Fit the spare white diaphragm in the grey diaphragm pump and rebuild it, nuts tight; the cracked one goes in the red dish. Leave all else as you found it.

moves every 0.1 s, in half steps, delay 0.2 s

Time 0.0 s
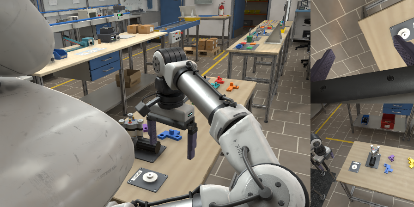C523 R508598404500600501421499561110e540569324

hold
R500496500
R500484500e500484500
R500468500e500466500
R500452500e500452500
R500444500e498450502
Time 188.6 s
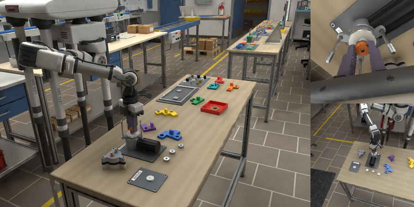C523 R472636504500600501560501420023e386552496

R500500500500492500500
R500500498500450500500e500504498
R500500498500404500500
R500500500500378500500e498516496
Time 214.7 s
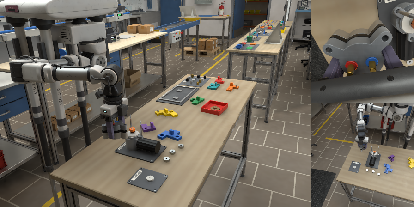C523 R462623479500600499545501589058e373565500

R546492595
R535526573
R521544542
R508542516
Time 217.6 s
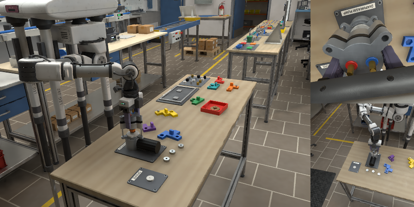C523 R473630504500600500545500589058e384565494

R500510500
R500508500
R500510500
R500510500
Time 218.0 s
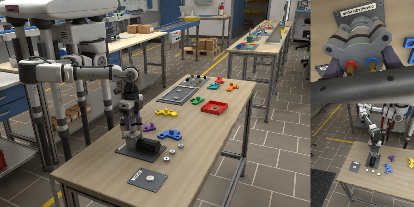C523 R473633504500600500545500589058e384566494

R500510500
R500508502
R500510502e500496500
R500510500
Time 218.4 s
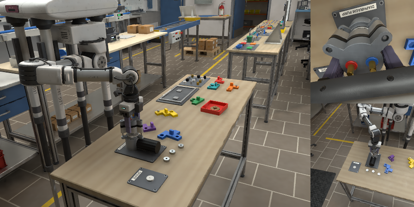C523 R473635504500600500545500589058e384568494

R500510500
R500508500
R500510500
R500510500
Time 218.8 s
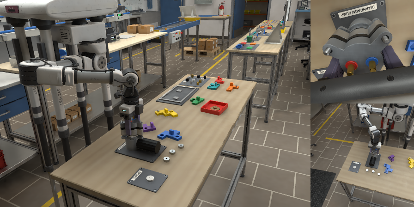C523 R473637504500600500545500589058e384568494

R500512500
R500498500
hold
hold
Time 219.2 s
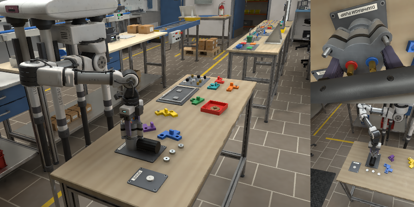C523 R473638504500600500545500589058e384569493

hold
hold
hold
R500498500500500500518
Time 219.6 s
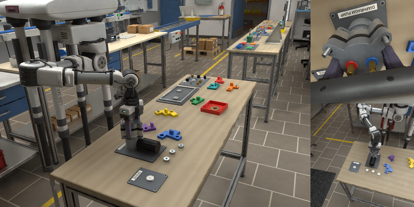C523 R473638504500600500545500589058e384569493

R500500500
hold
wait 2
R500490500
R500472500
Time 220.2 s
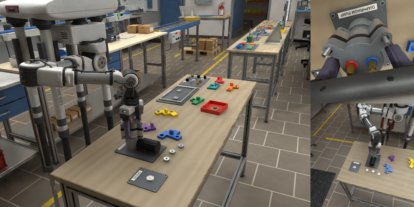C523 R473638504500600500545500589076e384569493

R500448500
R500428500500500500460
R500422500500500500460e496460508
R500428500500500500460e496462508
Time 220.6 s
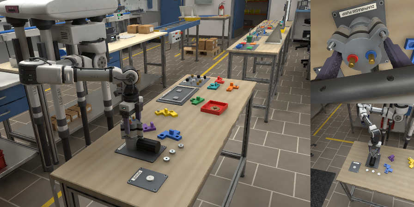C523 R473631504500600500545500589076e383565494

R512444490500490500500e510472502
R532464475500476500467
R555488459500454500500
R577508443500432500500
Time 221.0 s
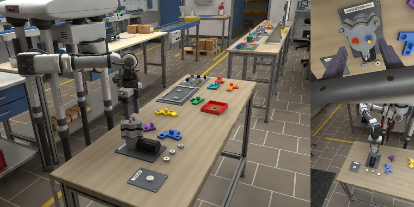C523 R474618504500600500543500590052e384559495

R587526435502416500500e585532467
R589536433502408500500e590536471
R585550437500404500500e584540477
R581564439500404500500e580542483
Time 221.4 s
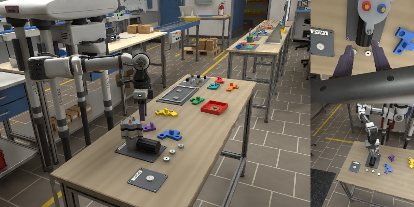C523 R488619493500600500501500600033e397563489

R567580449500412498500
R549592463500426498500
R528588480498452498500
R512570492498478500500
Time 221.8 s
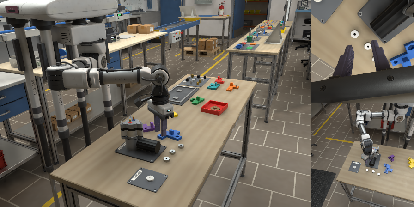C523 R504631481500600501440499580033e414572485

R502544498e504512500
Re500500500
hold
hold
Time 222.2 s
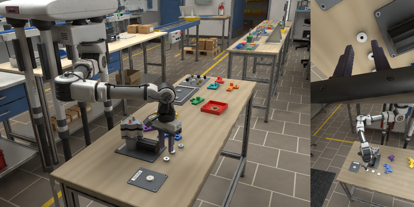C523 R508645478500600501424499565033e418580485

R500502500
R500518500
R500536500
R500546500
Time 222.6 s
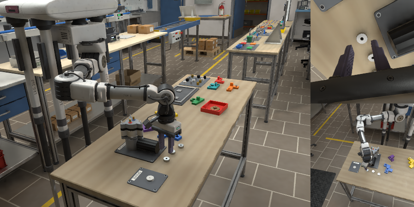C523 R508645478500600500424500565033e418580485

R500546500
R500538500
R500528500
R500516500
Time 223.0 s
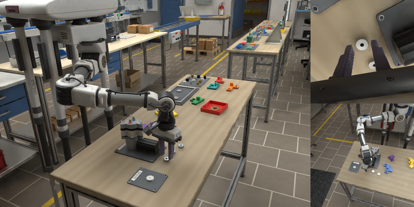C523 R508654478500600500424500565033e418584485

hold
hold
R500500500500500500485
hold
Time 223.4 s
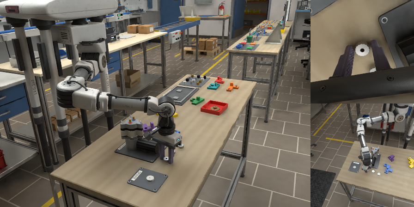C523 R508657478500600500424500565033e418587485

hold
hold
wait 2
R500474502500496500500
R498448502500492500500e494468498
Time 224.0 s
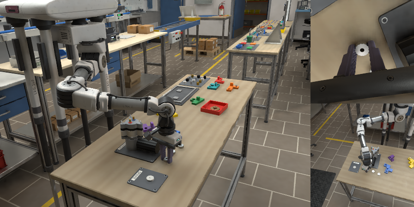C523 R508657478500600500424500565023e418587485

R492414506500486500500e484452498
R484396514500478500500
R470384528500472500500
R459386541500468500500e456436507
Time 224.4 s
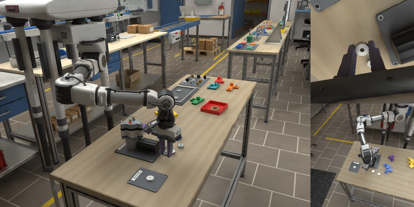C523 R507648479500600500421500561023e417581485

R441396555500464500500e442440511
R429410569502462500500e432454515
R417428579502462500500e424468519
R411450585502464502500e420482521
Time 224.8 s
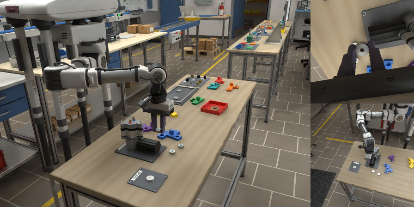C523 R499626487501600499409501542023e408570486

R409472587502466502500e420496523
R413490585502470500500e422508525
R427510571502478500500e434516523
R447524553502484502500e454518517
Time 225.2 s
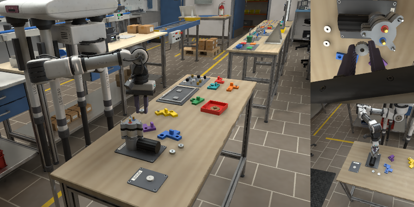C523 R479614506501600499401501515023e388566492

R472534528e476516508
R490536512
R498524502500500500500
hold
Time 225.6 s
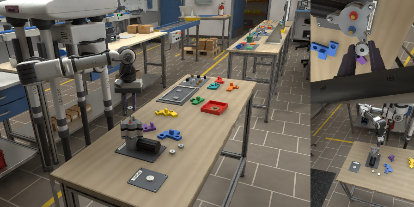C523 R470618515500600500400500505023e382568494

hold
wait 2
R500502502
R500504502
R500506502
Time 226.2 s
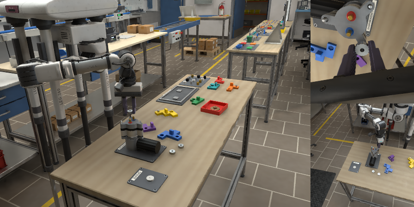C523 R470621515500600500400500505023e382570494

R500508500
R500508500
R500510500
R500510500
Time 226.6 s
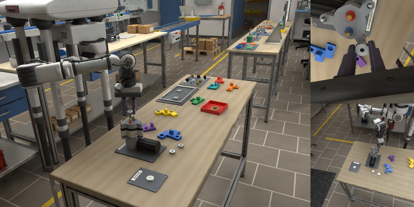C523 R470622515500600500400500505023e382570494

R500510500
R500510500
R500510500
R502514498
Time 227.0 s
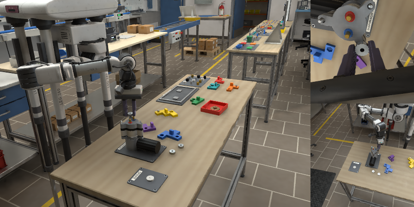C523 R470624515500600500400500505023e382571494

R500500500
hold
hold
hold
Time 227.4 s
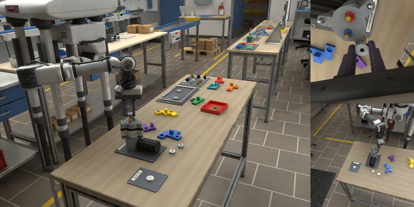C523 R470624515500600500400500505023e382572494

hold
hold
R502500500500550500507
R502500500500600500500e504478502
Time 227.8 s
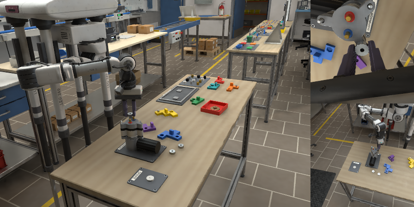C523 R470624515500600500400500505023e382572494

R504500500500626500500
R504500500500628500500e500472502
R504500500498628500500
R504500498498628500500e502466504
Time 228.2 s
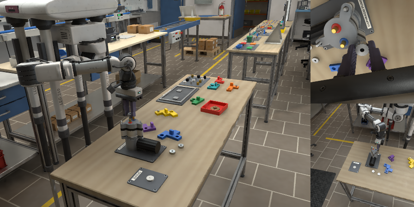C523 R470624515500600500432500574023e382567495

R504500498498628498500
R504500498498628498500e500468506
R504500498498628498500
R504500498498628498500e502464508
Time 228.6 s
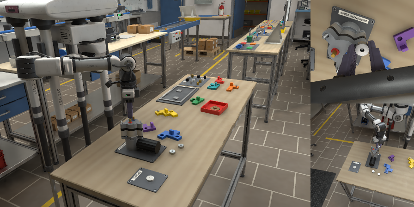C523 R470625515500600500504500600023e382563495

R504500498498628498500
R504500498498628498500e504462510
R504500498498628498500
R504500498498628498500e506458512
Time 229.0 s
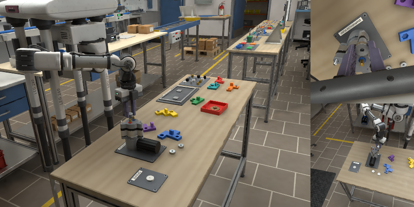C523 R470625515500600500587500549023e382555497

R504500498498628498500e502486504
R504500496498628500500e502502498
R504500496498628498500
R502500498498620498510
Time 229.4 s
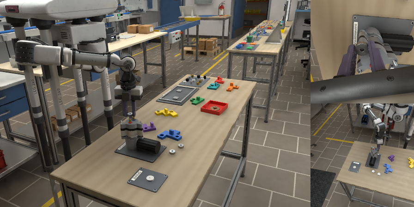C523 R470625515500600500596500473023e382550499

R504500498498578498508e504474508
R504500496498532500500
hold
R500500500498492500500
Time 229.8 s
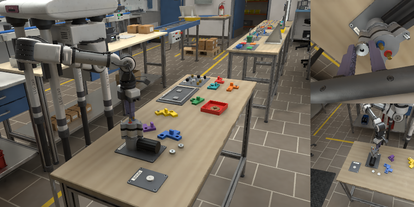C523 R470625515500600501558500419031e382548499

R500500500500450500500
R500500502500404500500
R500500500502378500500e494538490
R500500500502372500500
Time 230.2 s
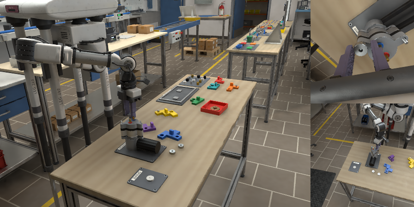C523 R470625514500600500574500433031e383548499

R500500500500372500500e498536492
R500500502500372500500
R500500502500372500500e502530494
R500502502502372502500
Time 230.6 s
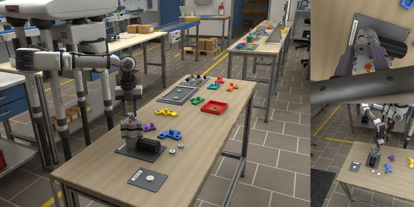C523 R470625515500600500599500516031e381556497

R502500500500372502500e504528492
R502500500500372500500
R500500500500372500500e500526496
R498500500502372502500
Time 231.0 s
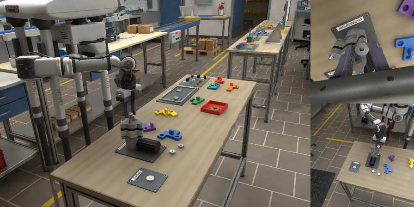C523 R470624515500600500549500587031e382563495

R498500500500372502500e502524496
R500500500502372500500
R500500500500372500500e502522498
R500500500500372500500
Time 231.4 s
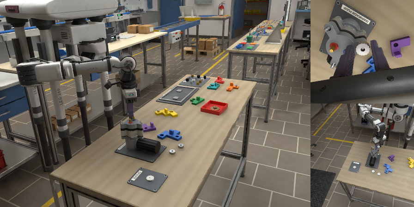C523 R470625515500600500463500593031e382569494

R500502500500372502500e506518496
R500500500502372502500
R500500500502372500500e506522498
R500500500502372500500
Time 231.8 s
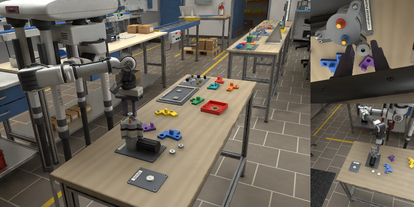C523 R470625515500600500402499518031e383575494

R500500500500372500500e502514498
R500502500500372500500
R500500500500372500500
R500500500500380500489
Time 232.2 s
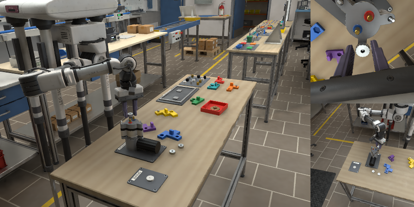C523 R470625515500600500418500443031e383578493

R500500500500422500500
R500500500500468500500
Re494446502
hold
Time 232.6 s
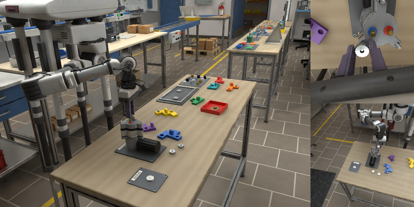C523 R470625515500600500472500404024e384582493

hold
Re498472500
R500500498500500500500e496474502
hold
